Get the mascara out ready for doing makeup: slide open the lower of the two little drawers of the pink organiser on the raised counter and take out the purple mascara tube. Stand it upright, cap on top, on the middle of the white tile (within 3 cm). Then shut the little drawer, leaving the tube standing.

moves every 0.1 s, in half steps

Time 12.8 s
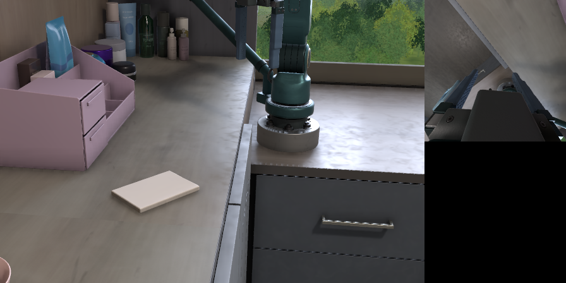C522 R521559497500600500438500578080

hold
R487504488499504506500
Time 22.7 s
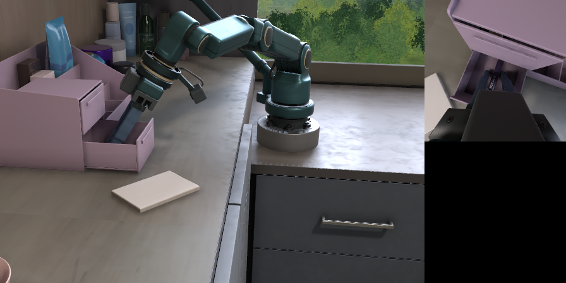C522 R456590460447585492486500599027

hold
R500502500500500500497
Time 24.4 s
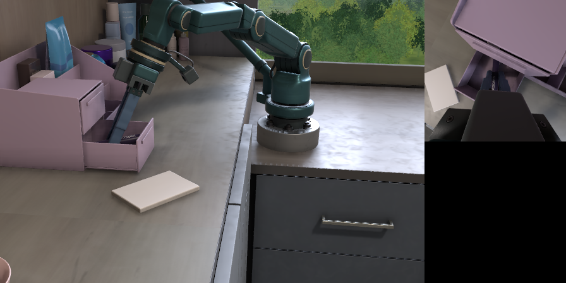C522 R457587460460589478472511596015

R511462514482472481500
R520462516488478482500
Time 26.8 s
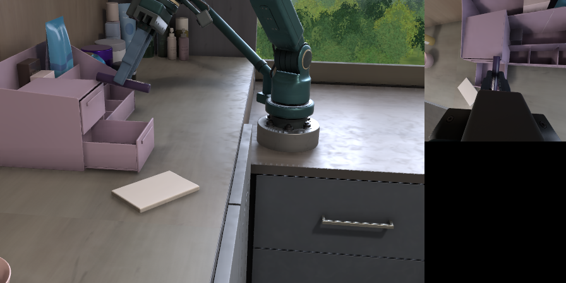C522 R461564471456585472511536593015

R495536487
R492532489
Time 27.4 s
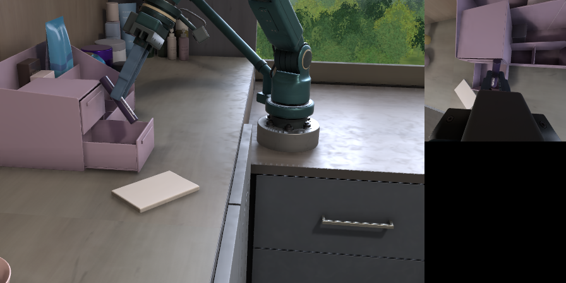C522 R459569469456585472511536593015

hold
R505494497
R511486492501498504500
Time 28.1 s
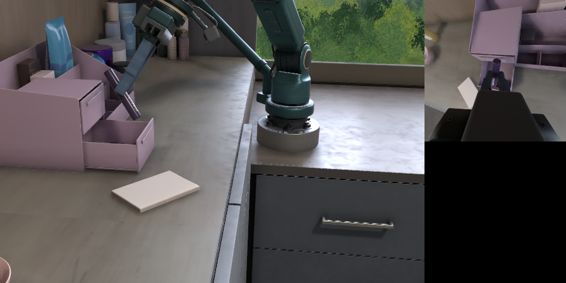C522 R462565464449582473503533594015

R536484415514482540500
R539490412514480540500
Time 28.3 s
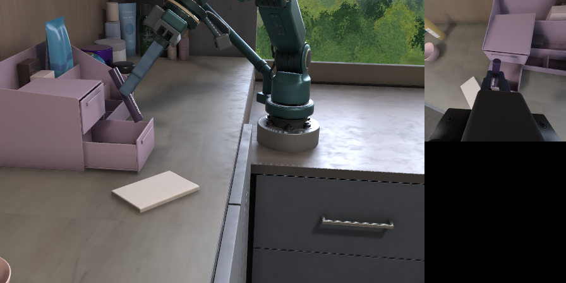C522 R465563455439575474493527596015

R539500412514480540500
R537508413514480540500
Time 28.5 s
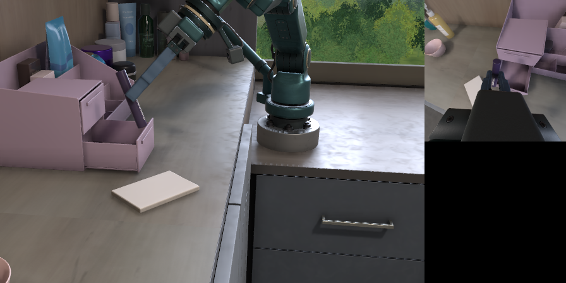C522 R469562448432569474485521596015

R536518417514480540500
R536526419514480540500
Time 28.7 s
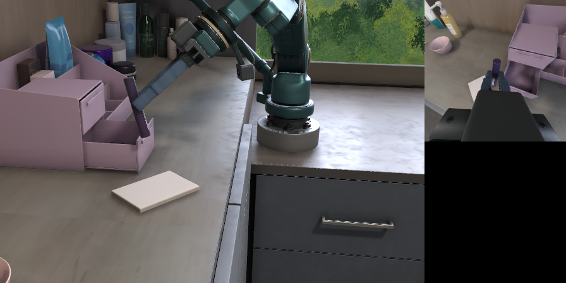C522 R471563442427563473479517596015

R538536425512482540500
R535546434512482536500
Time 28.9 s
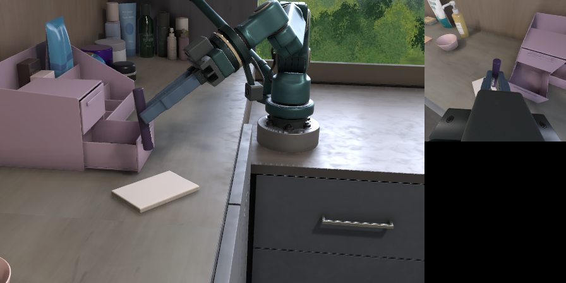C522 R475566434421554471471508595015

R527552454507486525500
R517550474505490513500
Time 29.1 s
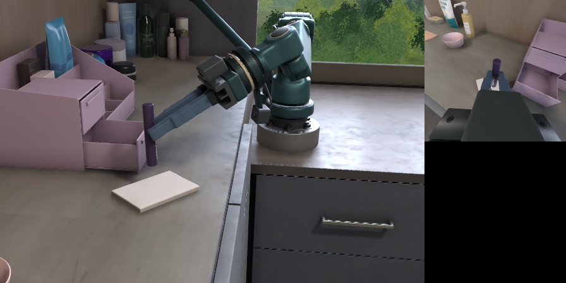C522 R478571429417547469466502594015

R508534488
hold
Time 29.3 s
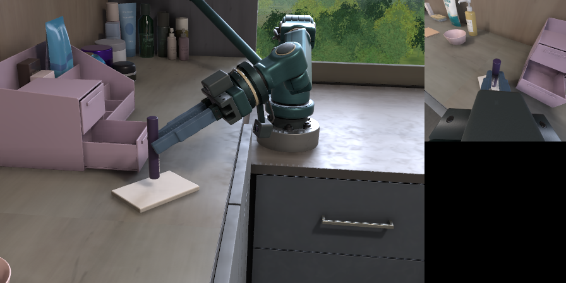C522 R479575428417545468464500593015

hold
R500500500500500500500
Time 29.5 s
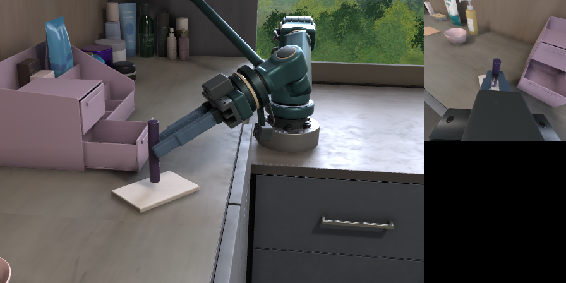C522 R479575428417545468464500593015

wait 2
R500508500
R500518500
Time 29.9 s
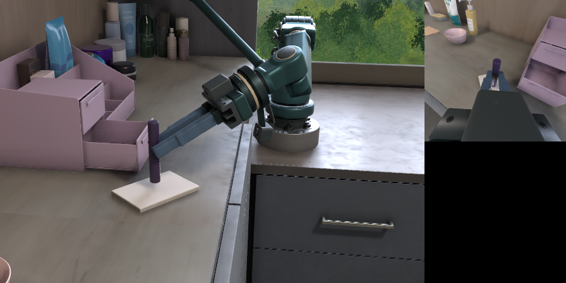C522 R479576428417545468464500593015

R498522500
R498520500
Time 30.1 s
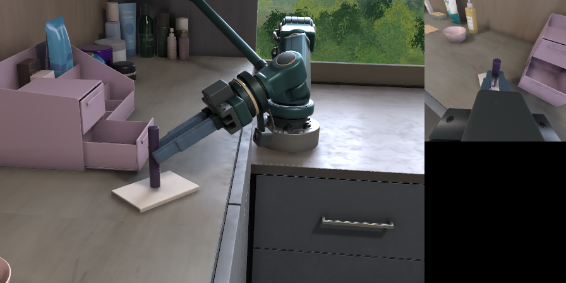C522 R479578428417545468464500593015

hold
hold
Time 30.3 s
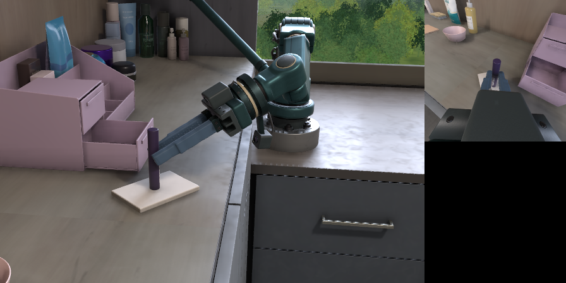C522 R479578428417545468464500593015

hold
R500506502500500500521
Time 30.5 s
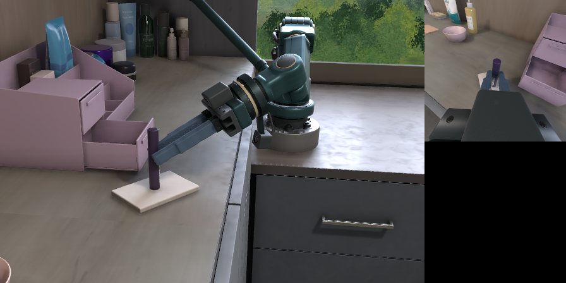C522 R479578428417545468464500593015

hold
hold
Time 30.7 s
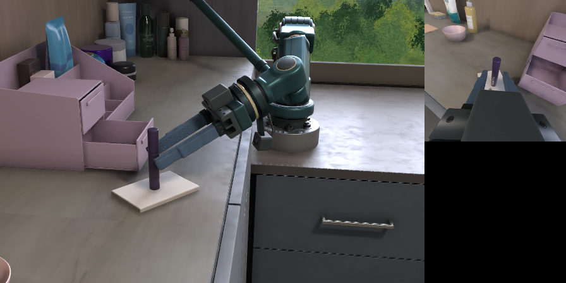C522 R479579428417544468464500593036

hold
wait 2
R507482503500502500540
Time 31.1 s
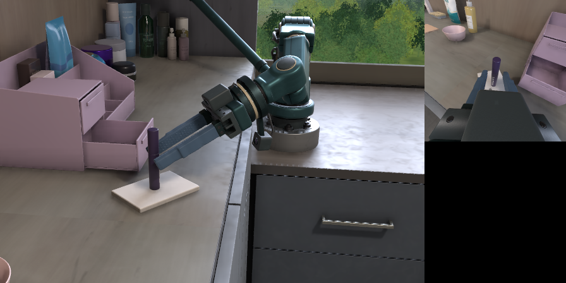C522 R479579428417545468464500593036

R514466509500504500540
R524462526501510496540
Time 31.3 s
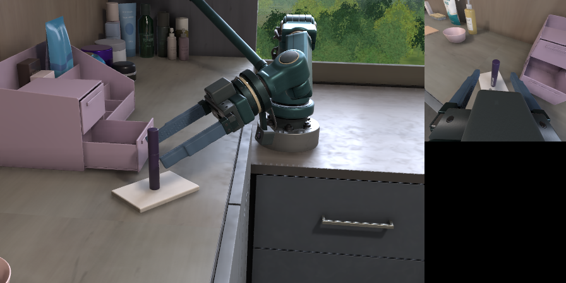C522 R480576429416545469465500594080

R529476543503518493500
R525498560502528491500
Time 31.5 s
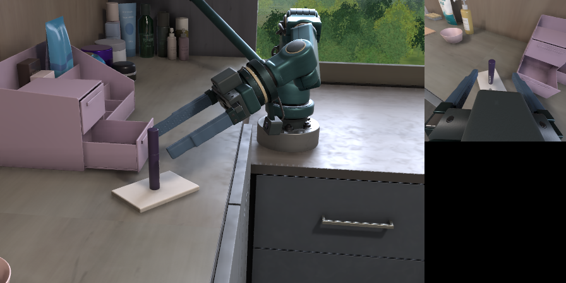C522 R482574431416546472468500595080

R517518572502534489500
R502528579502538487500
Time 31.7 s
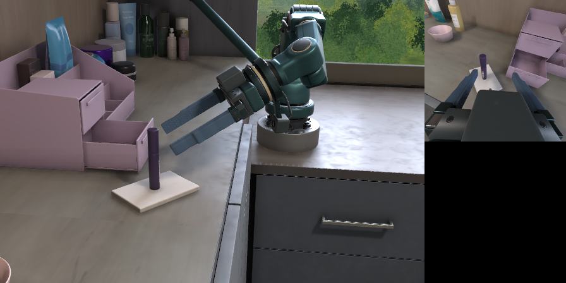C522 R484575437415549480478501597080

R488530582502540487500
R478532582502540487500
